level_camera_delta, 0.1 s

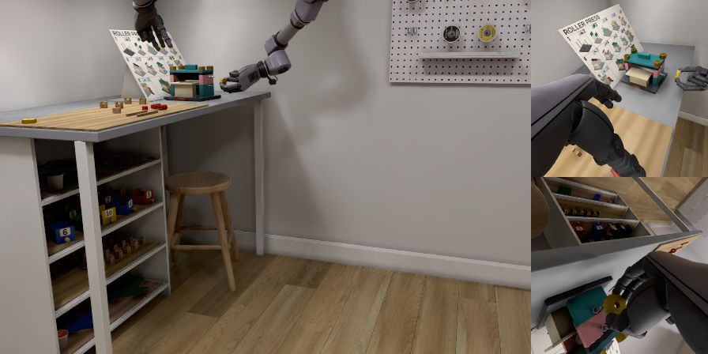R -155 130 2019, -91 3 42, -35 53 -78, 27, tips 15 27 124, 22 68 125, 5 68 125, -12 43 56, -28 40 50. L -326 -12 1723, 39 91 16, 44 -3 -90, 96, tips 15 10 124, 26 -104 125, 5 -104 126, -11 -40 66, -27 -38 59. Base. Camera 998, 0 24 97, 100 1 0

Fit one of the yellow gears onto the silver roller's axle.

R493507497499503505485t502516496i499491497m500493497r500500500l500500500 L500500500500500500500t500501500i500500501m500501500r500500500l500500500 B500500500
